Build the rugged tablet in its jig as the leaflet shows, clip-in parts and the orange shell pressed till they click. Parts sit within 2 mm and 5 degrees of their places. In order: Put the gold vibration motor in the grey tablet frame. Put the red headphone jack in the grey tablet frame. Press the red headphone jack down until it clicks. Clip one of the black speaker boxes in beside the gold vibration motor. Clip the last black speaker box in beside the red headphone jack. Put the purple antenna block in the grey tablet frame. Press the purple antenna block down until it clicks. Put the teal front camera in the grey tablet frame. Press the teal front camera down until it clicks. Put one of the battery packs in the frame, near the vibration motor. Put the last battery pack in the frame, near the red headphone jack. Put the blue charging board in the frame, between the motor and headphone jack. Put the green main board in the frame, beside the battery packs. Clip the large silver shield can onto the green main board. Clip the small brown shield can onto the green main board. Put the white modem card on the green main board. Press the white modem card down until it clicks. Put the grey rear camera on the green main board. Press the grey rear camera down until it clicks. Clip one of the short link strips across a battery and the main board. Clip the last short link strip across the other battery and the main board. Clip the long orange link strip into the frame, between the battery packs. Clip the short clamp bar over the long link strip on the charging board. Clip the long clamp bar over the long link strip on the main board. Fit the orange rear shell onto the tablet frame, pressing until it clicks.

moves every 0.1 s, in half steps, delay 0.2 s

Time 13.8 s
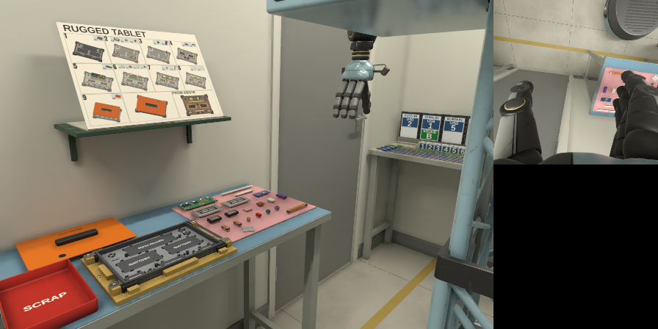C515 R598530558500600500432500426152t500408676i530590678m500590678r470590678e600372484

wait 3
R500498500
Re501502496
hold
Re500506493
R500498500e499504492
Re499508492
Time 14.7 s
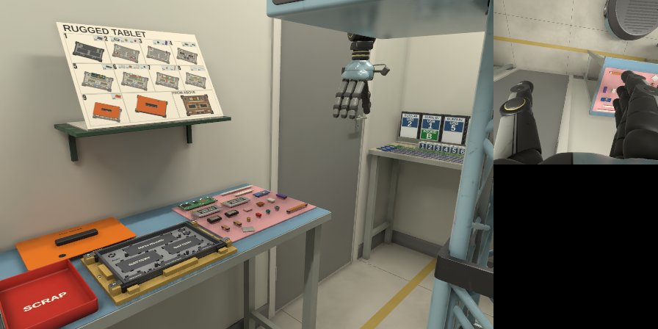C515 R598530558500600500432500426152t500408676i530590678m500590678r470590678e601373484

Re499506492
Re500508490
Re500508490
Re499510487
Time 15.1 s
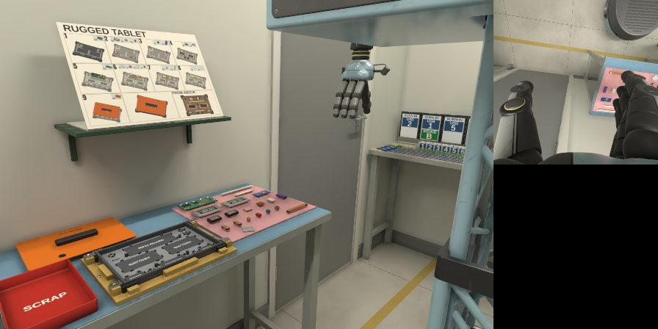C515 R598530558500600500432500426152t500408676i530590678m500590678r470590678e600374482

Re499512487
Re498512486
Re498512486
R500498500e499514484
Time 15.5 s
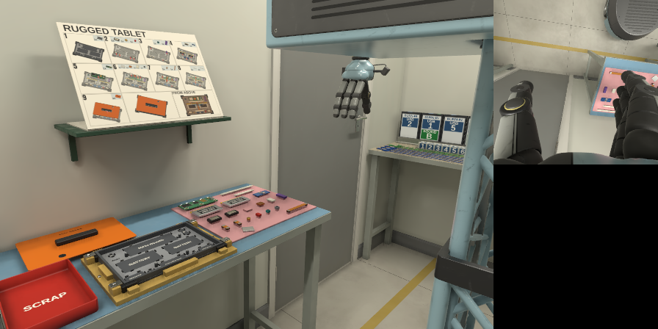C515 R598530558500600500432500426152t500408676i530590678m500590678r470590678e600376480

Re499516484
Re497518483
Re498518482
Re498520482
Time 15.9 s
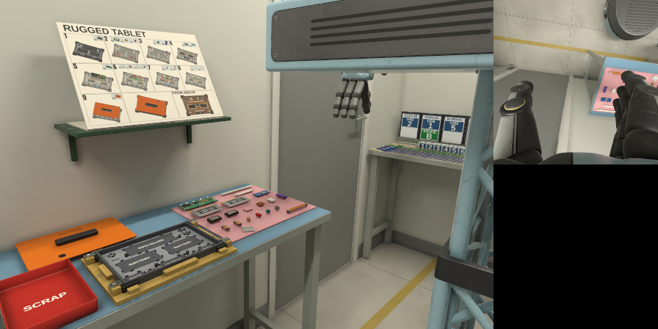C515 R598530558500600500432500426152t500408676i530590678m500590678r470590678e600379477

Re498520482
Re498520482
Re497520483
Re497520483
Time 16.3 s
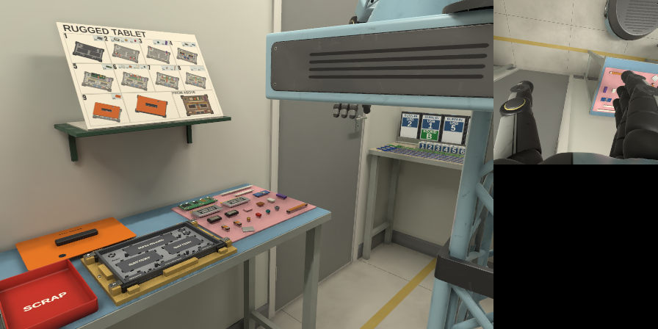C515 R598530558500600500432500426152t500408676i530590678m500590678r470590678e599383473

Re497522483
Re496524482
Re496524482
Re497524483
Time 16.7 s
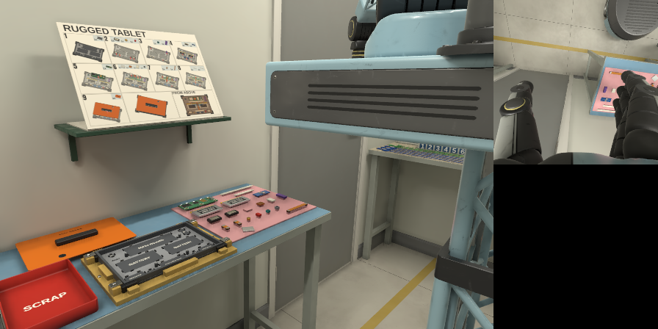C515 R598530558500600500432500426152t500408676i530590678m500590678r470590678e598388468

Re497524483
Re496524482
Re496526482
Re496526482
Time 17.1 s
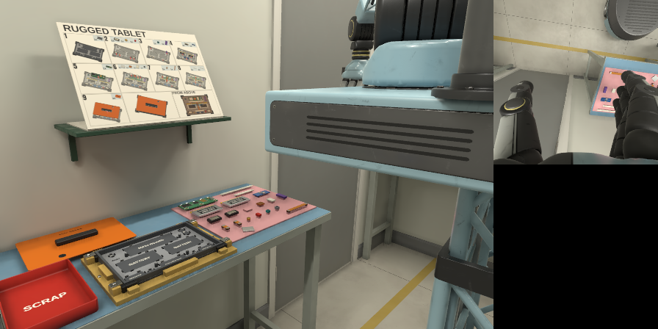C515 R598530558500600500432500426152t500408676i530590678m500590678r470590678e598392465

Re497528483
Re496528485
Re496528485
Re494528484
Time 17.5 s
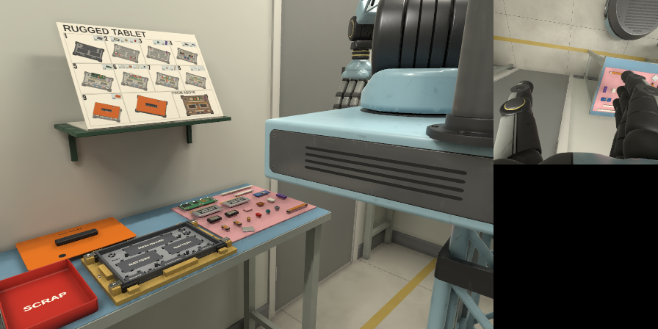C515 R598530558500600500432500426152t500408676i530590678m500590678r470590678e597398460

Re496530485
Re496530485
Re495530487
Re495530487
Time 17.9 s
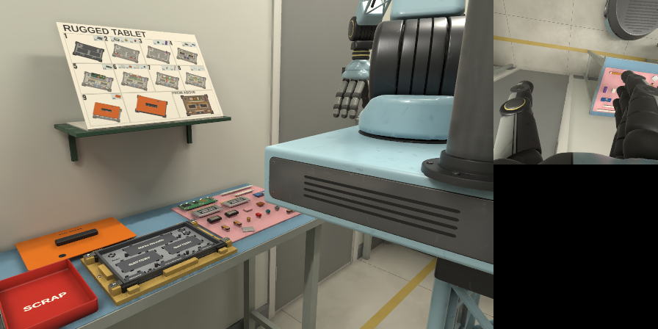C515 R598530558500600500432500426152t500408676i530590678m500590678r470590678e596403458

Re495530487
R502500501e495530487
Re495532487
Re495534487
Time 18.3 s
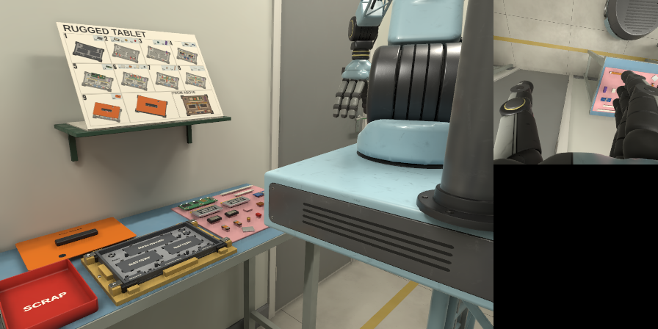C515 R598530558500600500432500426152t500408676i530590678m500590678r470590678e595409454

Re495534487
Re495534487
R500500500e496534488
Re495534489
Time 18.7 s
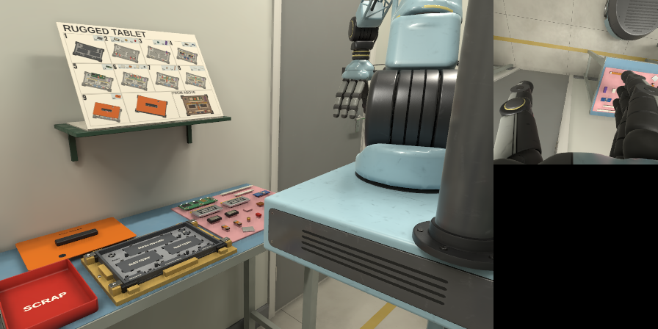C515 R598530558500600500432500426152t500408676i530590678m500590678r470590678e593417451

Re496530492
Re496526492
Re497522493
R500502500e499522494
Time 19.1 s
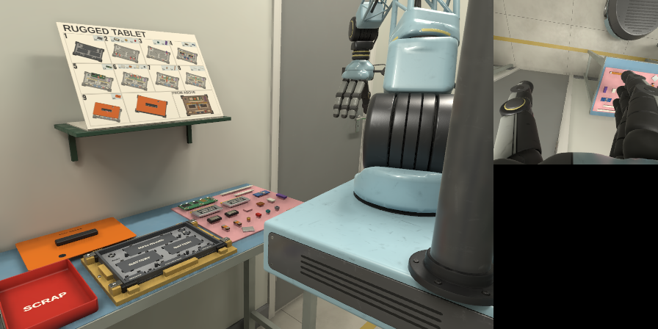C515 R598530558500600500432500426152t500408676i530590678m500590678r470590678e592424448

Re498522496
Re498520496
Re498516496
Re498514496
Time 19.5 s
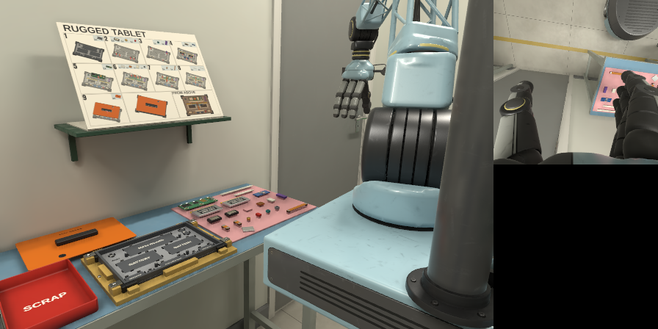C515 R598530558500600500432500426152t500408676i530590678m500590678r470590678e592427447

hold
Re500512497
hold
R500502500
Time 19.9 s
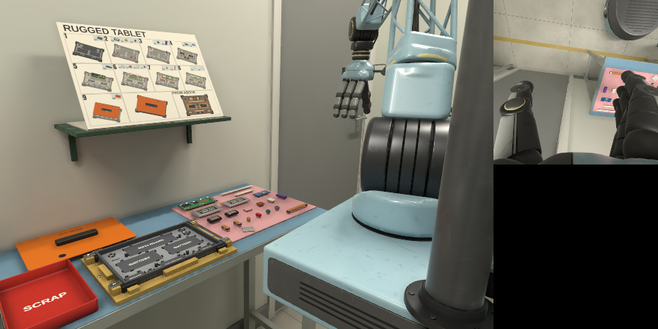C515 R598530558500600500432500426152t500408676i530590678m500590678r470590678e592430447

Re498506499
hold
hold
hold
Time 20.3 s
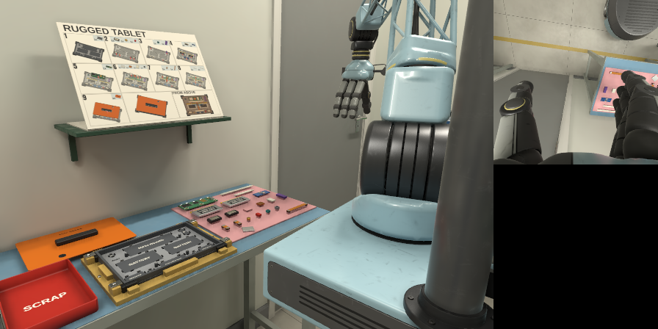C515 R598531558500600500432500426152t500408676i530590678m500590678r470590678e592432446

hold
hold
B494500500
B480500500
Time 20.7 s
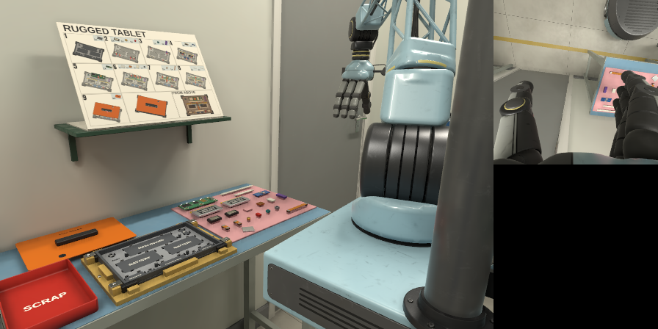C515 R598530558500600500432500426152t500408676i530590678m500590678r470590678e592432446

B464500500
B454500500
B452500500
B458500500
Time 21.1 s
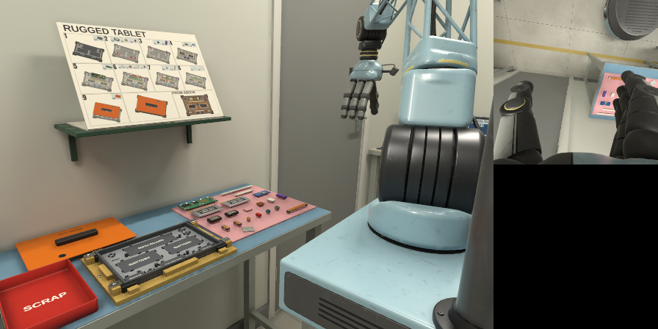C515 R606530551500600500432500426152t500408676i530590678m500590678r470590678e597432441

B471500500
hold
hold
hold
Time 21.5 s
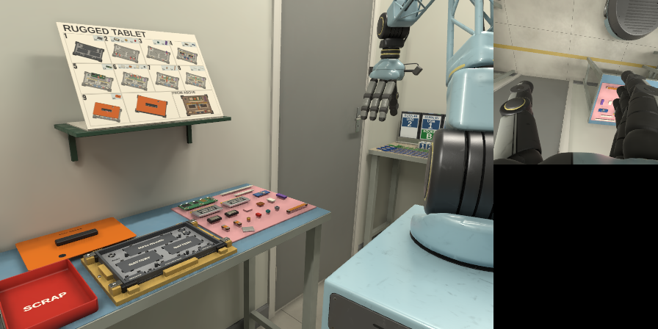C515 R617530541499600501432500426152t500408676i530590678m500590678r470590678e610432430

hold
hold
hold
hold
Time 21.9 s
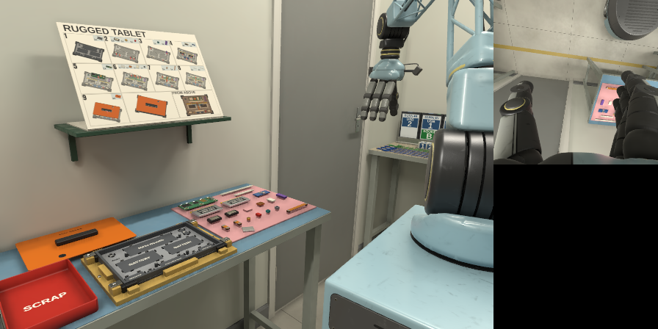C515 R617530541500600500432500426152t500408676i530590678m500590678r470590678e610432429

hold
Ri500501500r500501500
Ri500508497r500508497
Ri500517491r500517491
Ri500528483r500528483
hold
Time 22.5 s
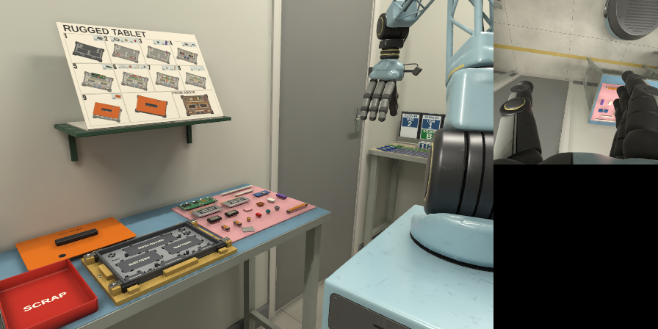C515 R617530541500600500432500426152t500408676i530595677m500590678r470595677e610432429

Ri500517487r500517487
Ri500509493r500509493
hold
hold
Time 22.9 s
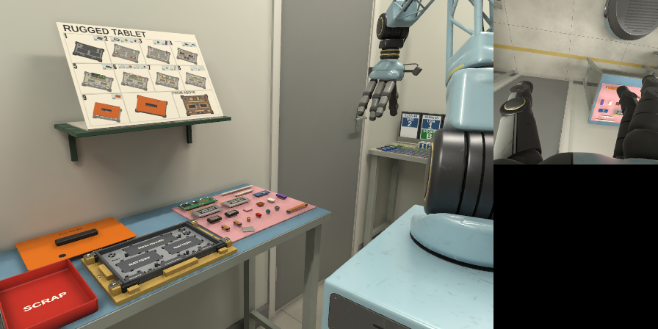C515 R617530541500600500432500426152t500407676i530620661m500590678r470620661e610432429

R485504494500502500500t500503500m500498500
R466510488t500506500m500494500
R447516482500506500500t500509500m500491500
R433522477500508503500t500510500m500490500
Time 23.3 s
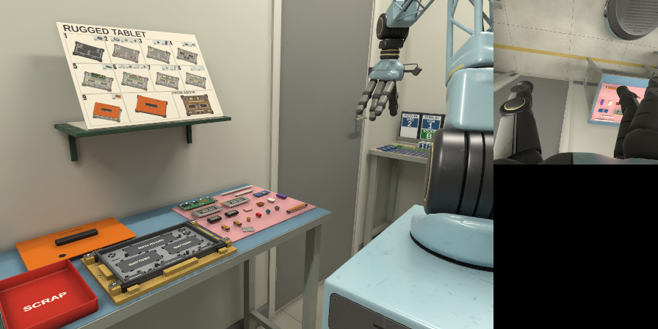C515 R616531541500600500432500427152t500408676i530625657m500590678r470625657e610432429

R418528471500510503500t500510499m500490499
R408530467500514503500t500509499m500490499
R402530465499516502500t500507500m500490500
R402530465498516503500t500506500m500490500
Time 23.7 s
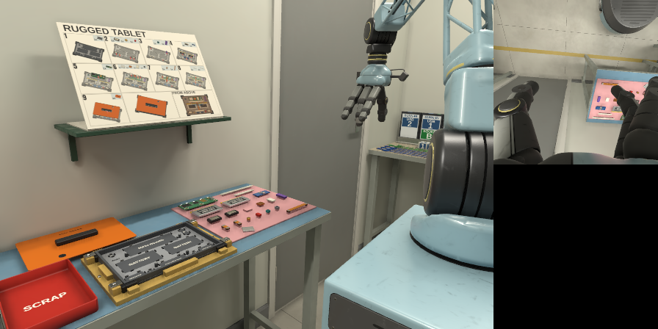C515 R602535536499600501428499431134t500420676i530625657m500577679r470625657e605429426

R402532465499518504500t500506500m500489500
R402532465499518504500t500507500m500489500
R402532465499520504500t500508500m500489500
R401532467499520504500t500508500m500489500
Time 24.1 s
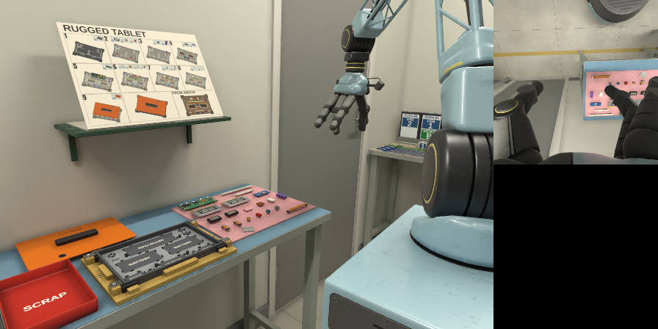C515 R579543528497600500419498442111t500428676i530625657m500563678r470625657e595426423

R402532465499520504500t500509499m500488499
R402532465498522506500t500509500m500488494
R402534465498522506500t500509500m500488489
R404536466498522506500t500509500m500489485
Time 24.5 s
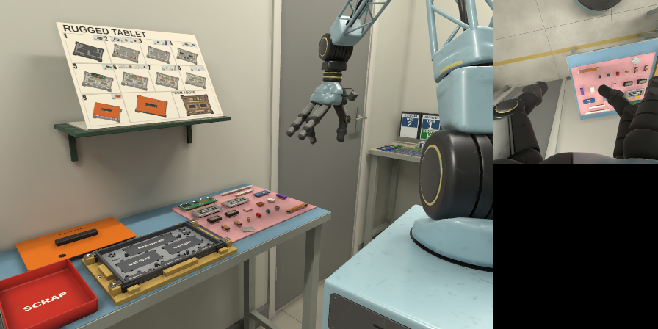C515 R558550521494600501411495455088t500437676i530625657m500549677r470625657e588425423

R404538466498522506500t500509500m500490488
R406538467499520504500t500509498m500490493
R407542466498520503500t500510493m500490497
R408546467497520505500t500511488m500490499
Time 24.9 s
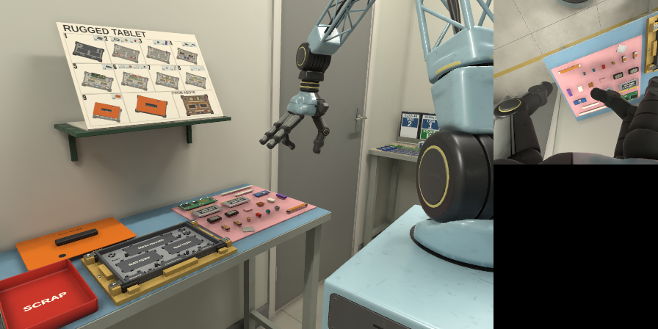C515 R538558513491600500405491470063t500447676i530625657m500534662r470625657e581426424

R410552468498520506500t500511485m500490500
R413556467499520504500t500510488m500495500
R416562470499518504500t500509493m500495500
R424570473499516504500t500508497m500496500
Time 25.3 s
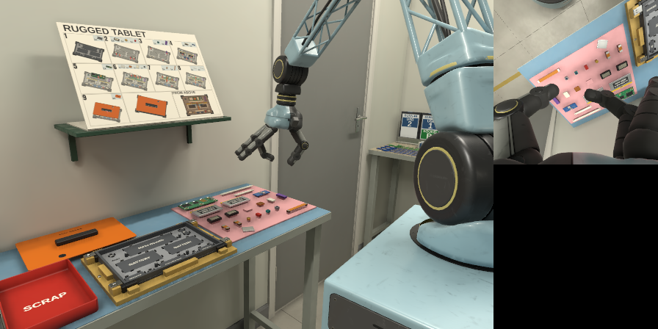C515 R521567508489599500402489483040t500460665i530625657m500523660r470625657e574428428

R437582478498516503500t500507500
R448588480498514503500t500506501
R468586487499512504500t500507501
R486578495499508504500t500505500
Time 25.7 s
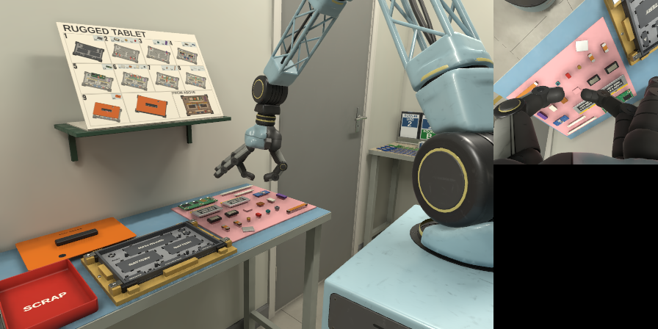C515 R505581502487599500401487496025t500470657i530625657m500518660r470625657e564433434

R497562498500506503500t500505500
R500546500t500505499
R501524498502502501500t500501499i500499501m500497499r500499501
Rt500503498i500496503m500493497r500496503
